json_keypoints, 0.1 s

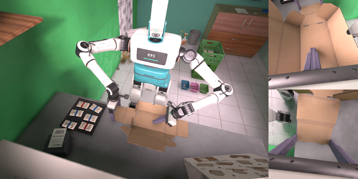R 437 -158 12, 0 0 -100, 100 7 0, 122. L 428 130 20, 11 -62 -78, -99 -8 -8, 0. Base. Camera 906 124 878, -63 -20 -75, -32 95 2
{"right": {"points": [436.9, -157.7, 132.1, 366.3, -163.0, 12.0, 507.9, -152.6, 12.2]}, "left": {"points": [414.3, 204.5, 112.8, 417.7, 129.5, 18.8, 437.6, 131.1, 20.3]}, "base": [0.0, 0.0, 0.000]}

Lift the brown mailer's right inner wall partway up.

{"right": {"points": [437.4, -156.1, 136.6, 367.8, -161.4, 16.6, 507.2, -151.1, 16.7]}, "left": {"points": [412.5, 203.7, 102.3, 414.0, 130.0, 7.1, 434.4, 131.7, 8.3]}}
